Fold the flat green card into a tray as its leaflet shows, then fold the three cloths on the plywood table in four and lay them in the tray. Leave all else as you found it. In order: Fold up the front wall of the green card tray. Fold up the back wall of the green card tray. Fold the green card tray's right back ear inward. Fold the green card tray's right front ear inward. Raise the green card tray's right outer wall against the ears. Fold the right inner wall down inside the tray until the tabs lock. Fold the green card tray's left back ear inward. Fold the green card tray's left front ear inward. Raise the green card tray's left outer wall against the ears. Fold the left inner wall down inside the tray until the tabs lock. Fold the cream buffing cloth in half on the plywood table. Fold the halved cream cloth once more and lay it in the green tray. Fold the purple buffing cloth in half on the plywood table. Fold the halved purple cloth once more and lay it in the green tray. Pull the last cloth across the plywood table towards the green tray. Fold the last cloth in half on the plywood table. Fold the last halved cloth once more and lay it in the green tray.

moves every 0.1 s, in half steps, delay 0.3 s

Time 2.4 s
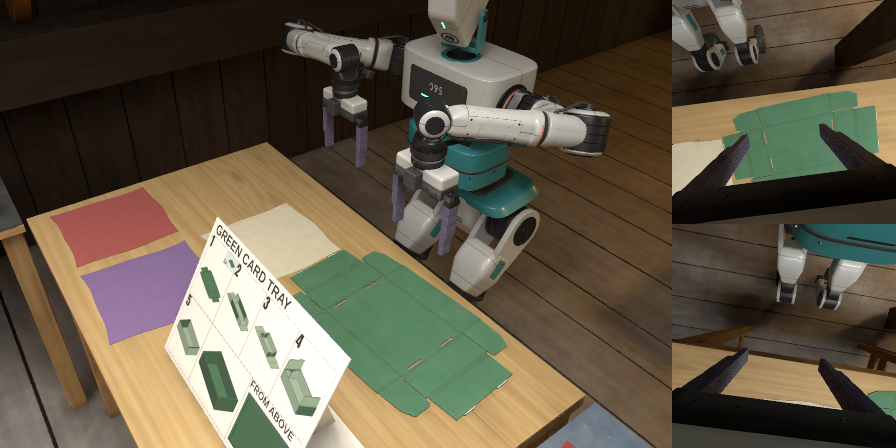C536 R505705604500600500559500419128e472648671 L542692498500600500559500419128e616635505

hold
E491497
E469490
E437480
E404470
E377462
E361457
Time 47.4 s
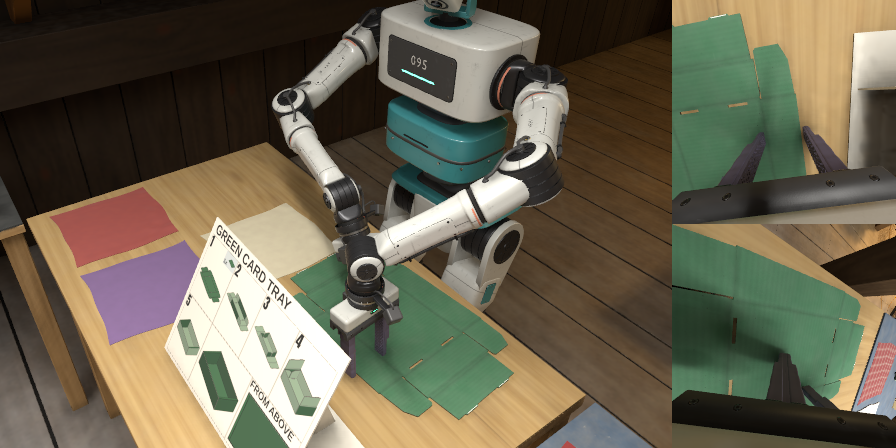C536 R524729479533586460555449434000e474657574 L513730447503600503424504436069e576627453

L508510505502500499500
hold
L508510505
hold
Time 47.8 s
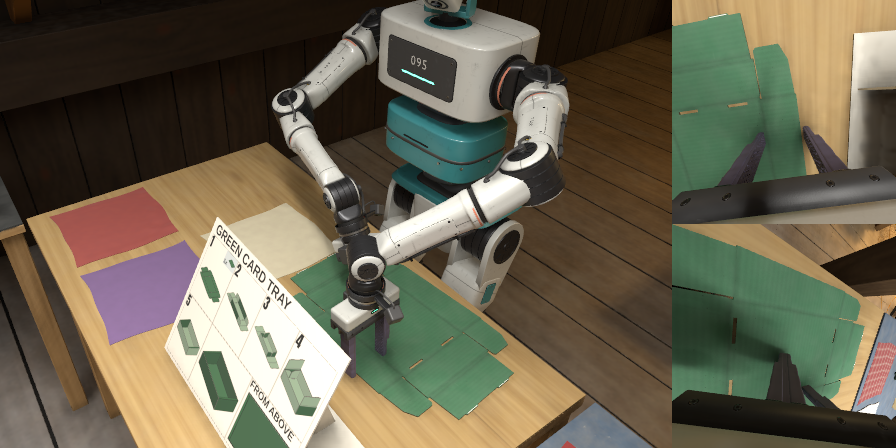C536 R524730479533586460555448434000e474657574 L513730447503600502424503436068e577627453

hold
hold
hold
hold
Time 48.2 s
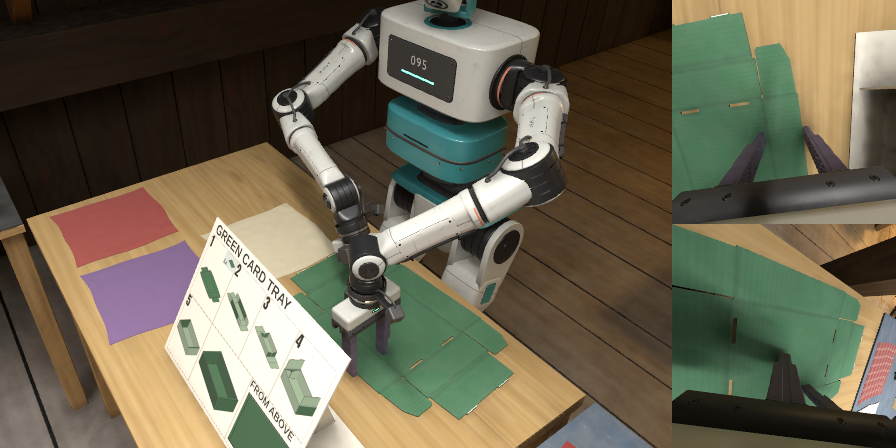C536 R524730479533586460555448434000e474657574 L514730447503600502424504436070e577627453

L507510503
L507508503
hold
L507506503
L507504503
hold
L507502503
R497522499 L507500503
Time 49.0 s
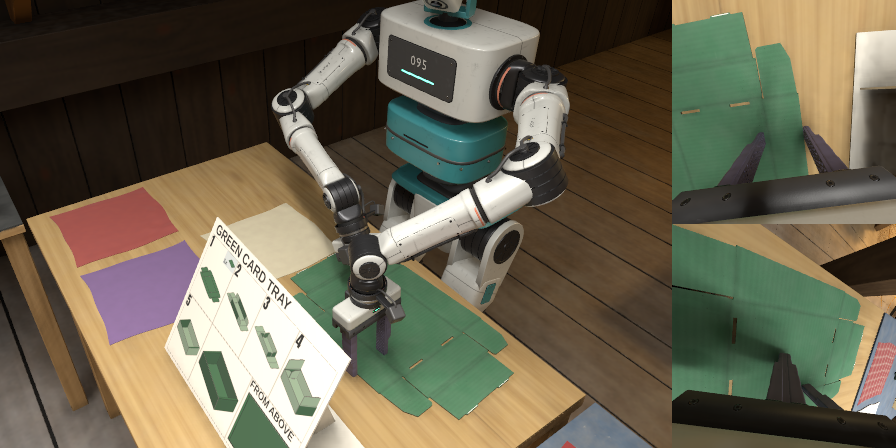C536 R524730479533586460555449434000e474657574 L514730448503600502424504436070e577627453

hold
hold
hold
hold
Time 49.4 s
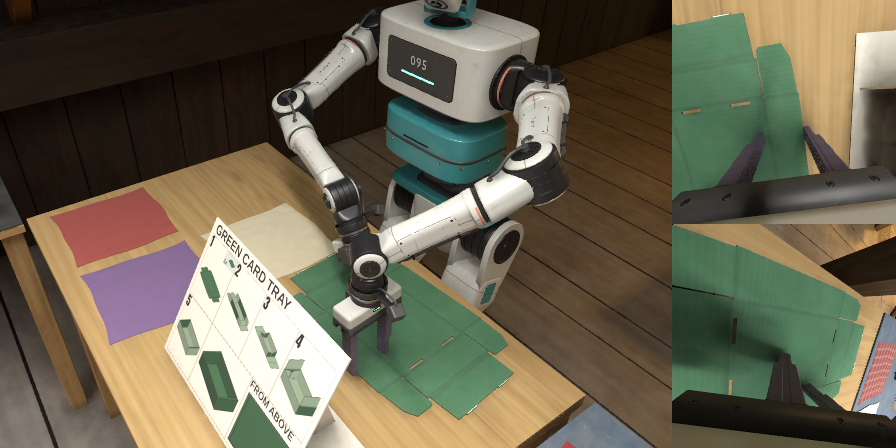C536 R524730479533586460555449434000e474657574 L514730448502600502424503436071e578627453

hold
L506502501
L506500501
L506498501
L505498504
L505498504
L507498503
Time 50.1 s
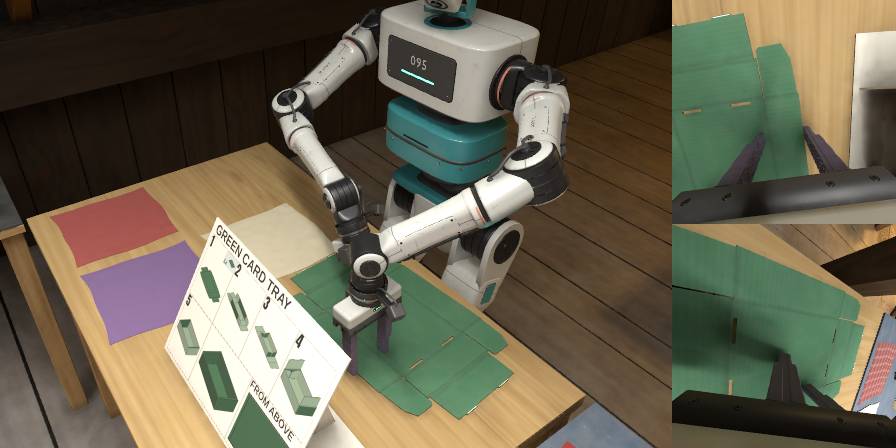C536 R524730479533586460555449434000e474657574 L514730448502600502424503436071e578626453

hold
hold
L504502502
hold
